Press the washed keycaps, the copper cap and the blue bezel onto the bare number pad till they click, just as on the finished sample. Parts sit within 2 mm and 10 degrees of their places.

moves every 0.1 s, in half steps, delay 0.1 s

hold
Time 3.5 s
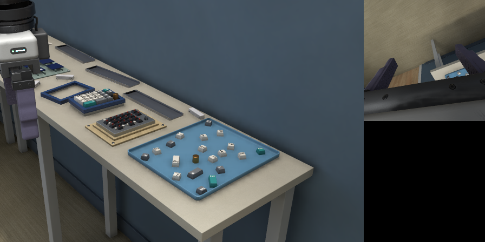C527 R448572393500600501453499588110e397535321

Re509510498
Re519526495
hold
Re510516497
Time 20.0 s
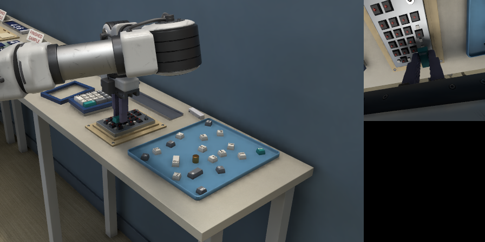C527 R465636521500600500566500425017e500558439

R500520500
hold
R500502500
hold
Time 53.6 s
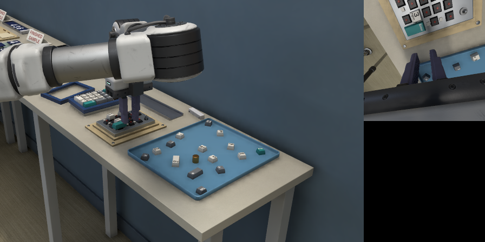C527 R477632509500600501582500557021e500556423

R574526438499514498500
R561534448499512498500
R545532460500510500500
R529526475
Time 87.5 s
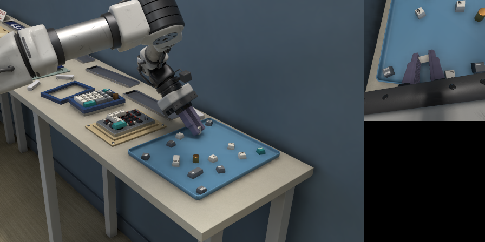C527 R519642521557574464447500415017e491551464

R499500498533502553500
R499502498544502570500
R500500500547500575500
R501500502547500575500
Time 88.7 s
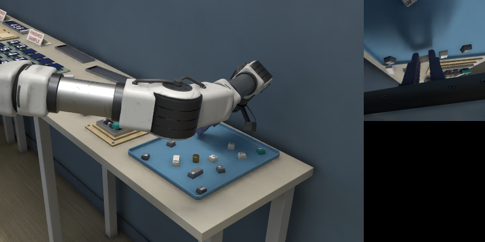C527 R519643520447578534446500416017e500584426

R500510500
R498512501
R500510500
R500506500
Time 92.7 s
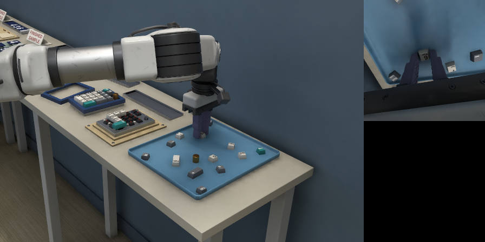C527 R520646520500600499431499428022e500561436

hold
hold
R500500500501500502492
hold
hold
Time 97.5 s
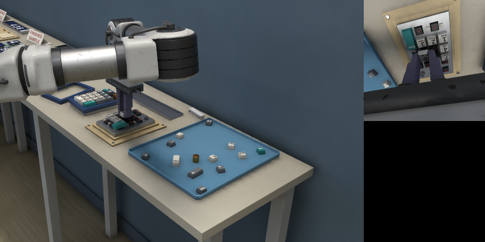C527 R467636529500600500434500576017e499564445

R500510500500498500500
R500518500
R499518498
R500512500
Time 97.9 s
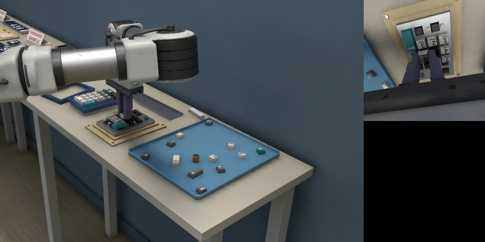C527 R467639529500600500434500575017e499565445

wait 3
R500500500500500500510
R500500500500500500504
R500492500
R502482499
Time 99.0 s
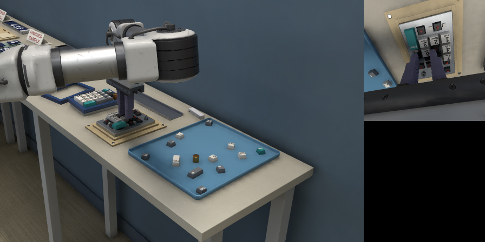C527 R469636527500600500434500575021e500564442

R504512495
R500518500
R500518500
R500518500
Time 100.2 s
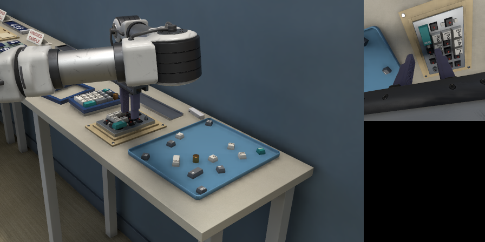C527 R474632520500600501443499582040e500562433

R588498397498556501500
R588502395498558501500
R588514397499556498500
R583528404499552498500
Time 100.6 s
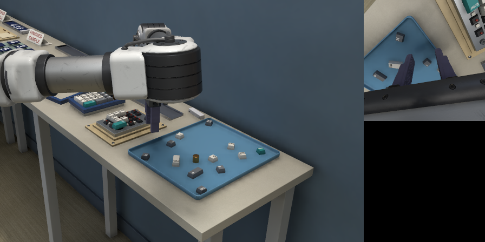C527 R492633499500600500479500598040e498560409

R568534420500544500500
R552532440500534500500
R532524463500520500500
R517516479499510498500
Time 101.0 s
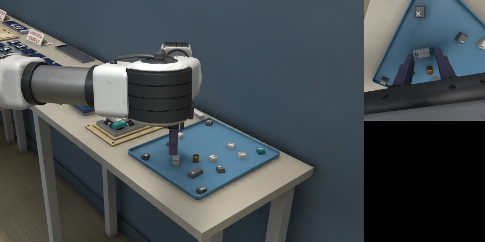C527 R503639486500600500503500600040e495562397

R507508492
R502502499500502500500
hold
hold
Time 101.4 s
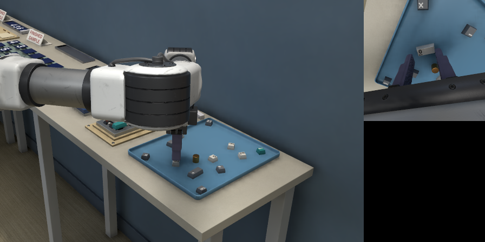C527 R504640485500600500505500600040e495563396

hold
R502514503500498500500
R502526506
R501532504498498501500
R500526503
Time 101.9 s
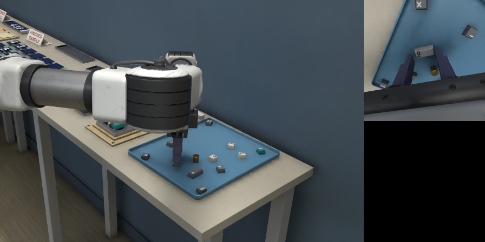C527 R504644486500600500504500600040e495565397

R500516500
R500508500
hold
hold
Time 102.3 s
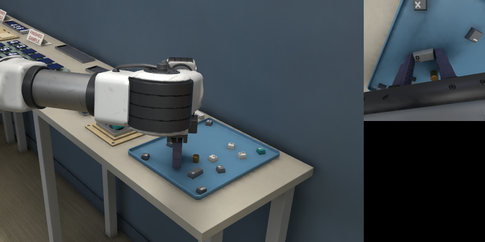C527 R504646486500600500504500600040e496566398

hold
R500502500
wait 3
R500500500500500500493
hold
hold
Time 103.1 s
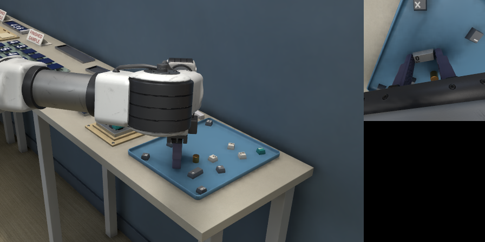C527 R504647486500600500504500600040e496566398

hold
R500498500
R500480500
R498458501500502500500
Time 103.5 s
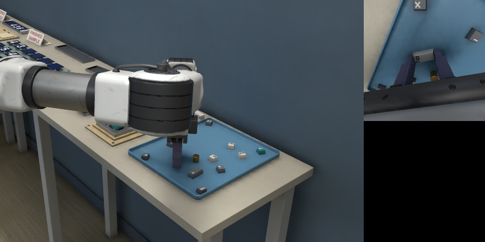C527 R504646486500600500504500600036e496566398

R492440506500512500500
R479438516500528500500
R458452534500558500500e506476528
R438470550500582500500e513486546
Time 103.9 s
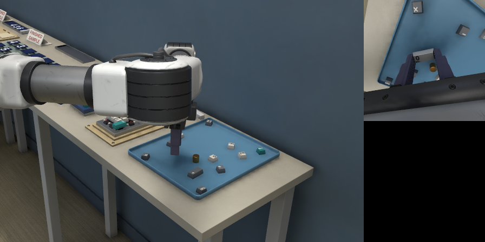C527 R502635488500600500517500599036e496559400

R428488560500596500500e516492561
R428496560500600500500e516492566
R428500560500600500500e515496572
R428500560500600500500e512494574
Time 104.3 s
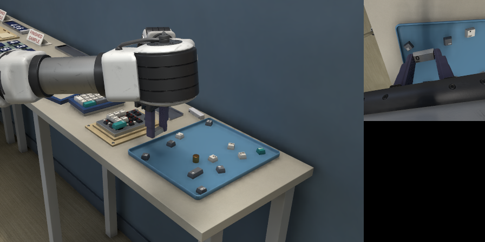C527 R488632500500600500574500567036e499558413

R428500560502600499500
R428500560502602499500
R428500560500602500500
R429502559500600500500
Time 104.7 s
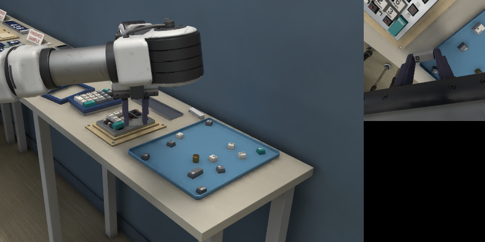C527 R473632512501600500600499505036e500556429

R431508558500598500500
R431514555500594500500
R443518547501578502500
R458518534502560499500
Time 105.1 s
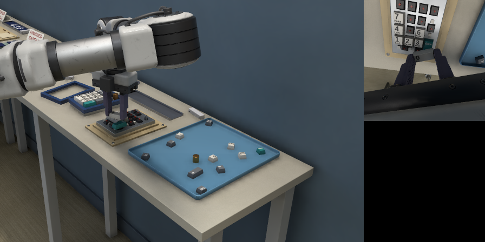C527 R459634524500600499582500443036e498556446

R476512521502538499500
R487506513500520500500
R495502506501508502500
R498502501
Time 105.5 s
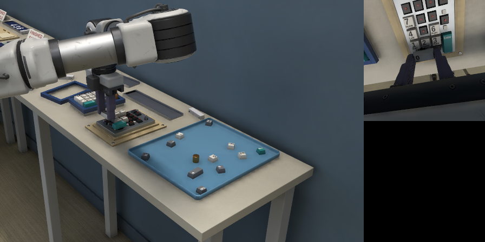C527 R454636528500600500566500425036e497557450

hold
hold
R500504500
R499508498
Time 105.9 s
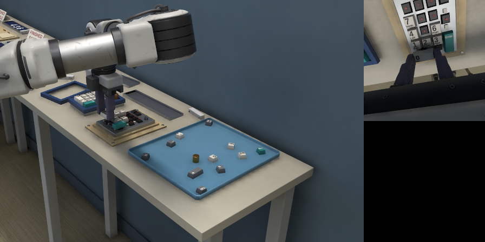C527 R454637528500600500566500425036e497557450

R499512498
R499514498
R500512500
R500508500
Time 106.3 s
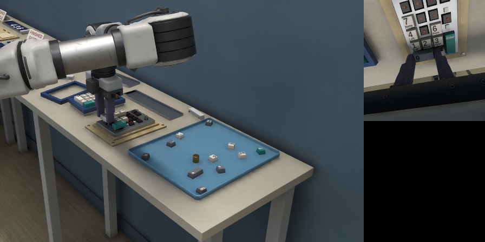C527 R454639528500600501566500425036e497558451

hold
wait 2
R500500500498500501510
R500500500498500501504
hold
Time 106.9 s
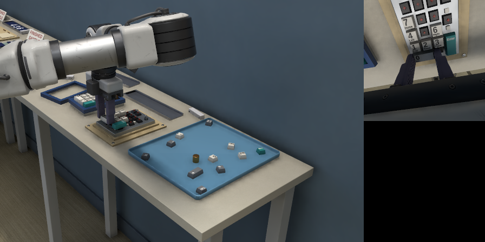C527 R454640528500600500566500425037e497558451

hold
R500500500
hold
R500494500
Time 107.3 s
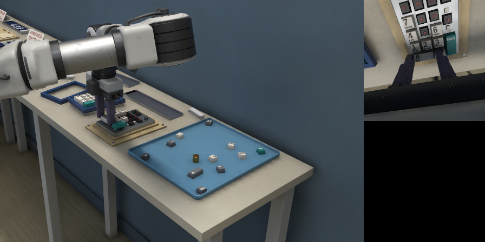C527 R454640528500600500566500425040e497558451

R500482500
R493478510
R479488526
R476500534e489510541
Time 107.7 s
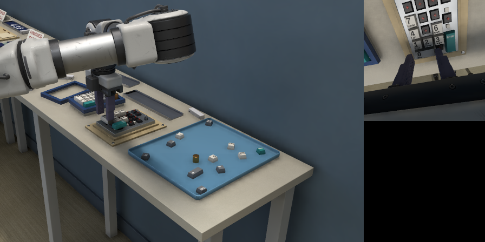C527 R453636530500600500566500425040e497557453

R484506522e492510529
R495512509e497508512
R500518500e501510502
R499520498e501514502
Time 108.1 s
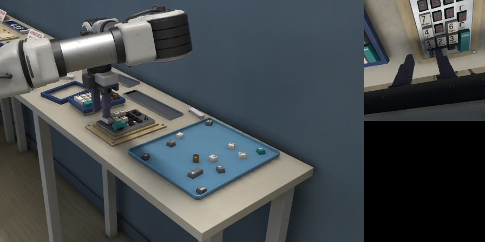C527 R451637533500600500566500425040e496558457

R499520498500500500500
hold
hold
R499496498500500503481
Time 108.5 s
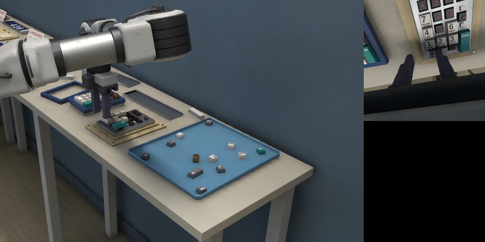C527 R451638533501600500566499425040e495559457

R500478497
R510466487501494502500
R524468469503486500500
R553484437500474500500
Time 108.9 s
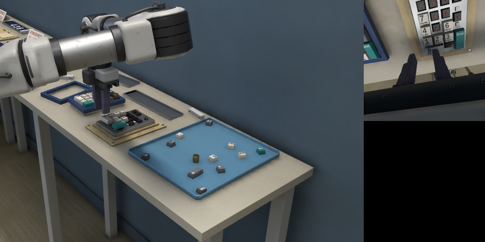C527 R453633530501600500569499428021e496556453

R575494410498462501500
R586500396498456501500
R587500393500456503500
R584514395500456500500
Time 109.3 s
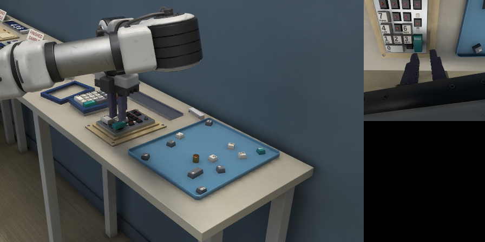C527 R469632511500600500586500449021e500555427

R580526401500458500500
R566534419498464501500
R551532438498474501500
R532526463499484498500
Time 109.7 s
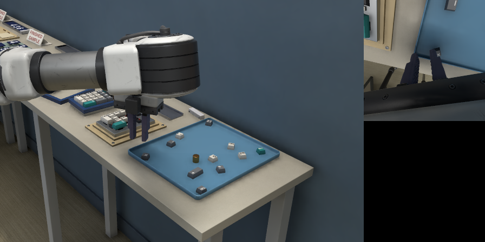C527 R482638494499600500596501472021e497557407

R517516479499490498500
R507506492
hold
hold
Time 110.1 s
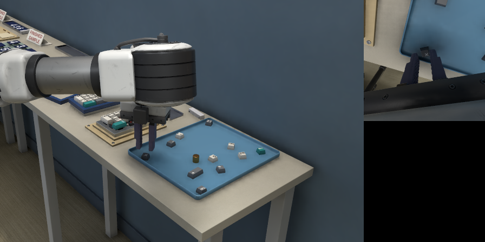C527 R485640491500600499597500476021e497558404

R500500500
hold
R500508500500502500500
R501520502503506500500
R500528503
R500528503
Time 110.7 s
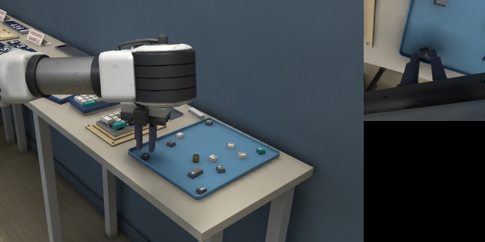C527 R485642491500600500597500474021e497560404

R500522500
R500514500
hold
hold
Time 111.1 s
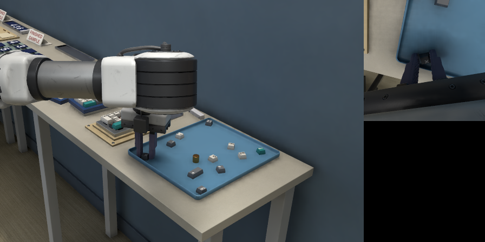C527 R485646491500600500596500474021e497561405

hold
R500500500500502500493
hold
hold
hold
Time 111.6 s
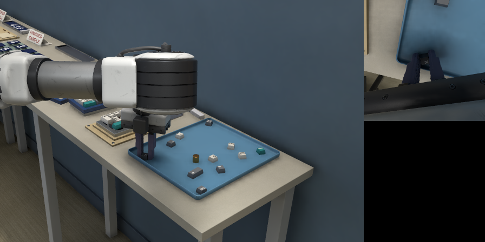C527 R485646491500600500596500473017e497561405

R500488500
R500468500500498500496
R500448503500492500500
R497438510500482500500e497476502
R494444522500460500500
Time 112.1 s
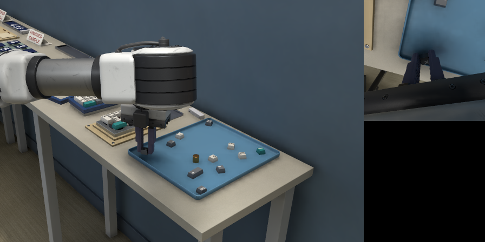C527 R485639492500600500597500476017e497557404

R490462540500434500500
R488482550499414498500
R487494555500408500500
R487498555500408500500
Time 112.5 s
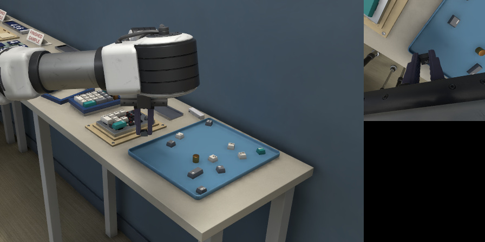C527 R482632500500600500597500523017e499556413

R487500555500408500500
R484500555500406500500
R484500555500406500500
R486500554502406499500
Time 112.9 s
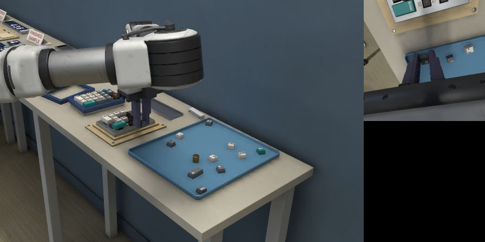C527 R480632511500600500564500577017e500558425

R487500555502408499500
R487500555500408500500
R485500557500406500500
R486504554500406500500
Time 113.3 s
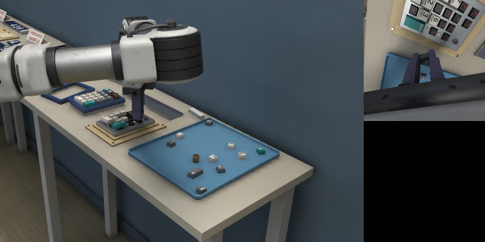C527 R477632522500600500505500600017e500560436

R486510554500410500500
R488516547500420500500
R491518537500436500500
R494514525501456502500
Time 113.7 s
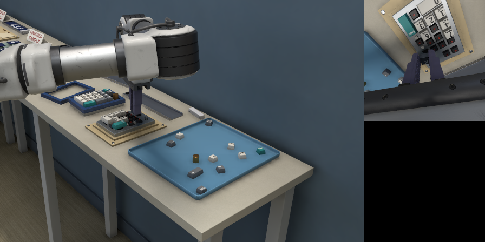C527 R474634532500600500449501586017e499563446

R495510514503474500500
R498506507502488499500
hold
hold
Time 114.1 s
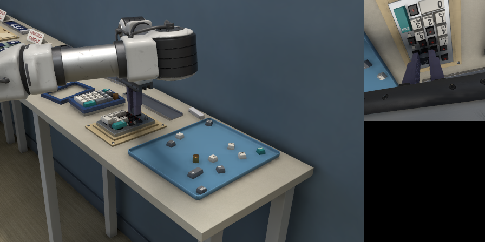C527 R473636535501600501435500576017e499564448

hold
R499502498498498501500
R496506498
R496514498498498501500
R499518498
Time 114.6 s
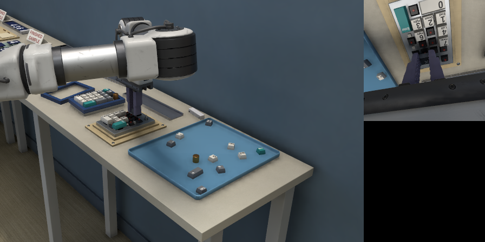C527 R473637534500600500434500575017e499565448

R500514500
R500508500
hold
hold
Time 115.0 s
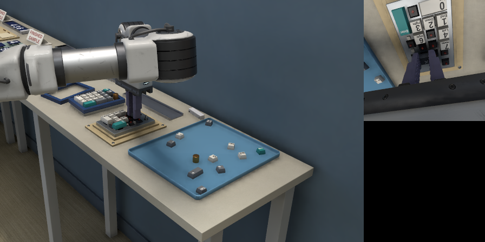C527 R473640534500600500434500575017e499566449

hold
R500500500500500500510
R500500500500500500504
hold
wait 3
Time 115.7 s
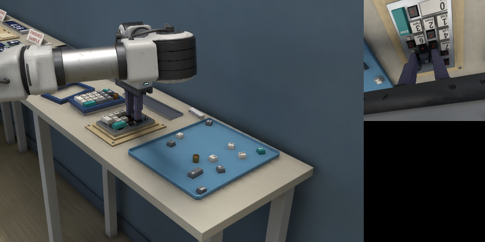C527 R473640534500600500434500575021e499566449

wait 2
R500494500
R500482500
R506478495
R519486488
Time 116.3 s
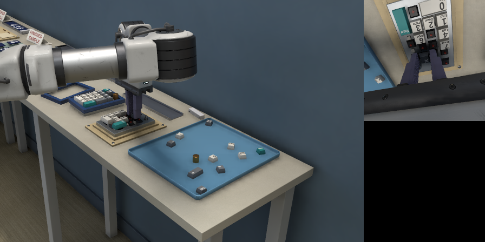C527 R473637534500600500434500575021e499564448

R523500487e504508482
R515508491
R505512496
R502516499
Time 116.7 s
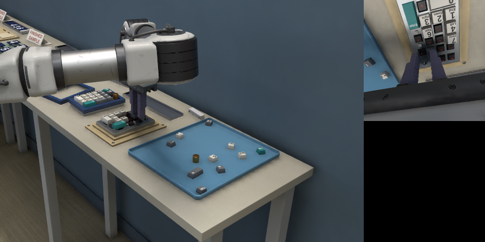C527 R476637532500600500434500575021e499566445

R500520500
hold
R500518500
hold
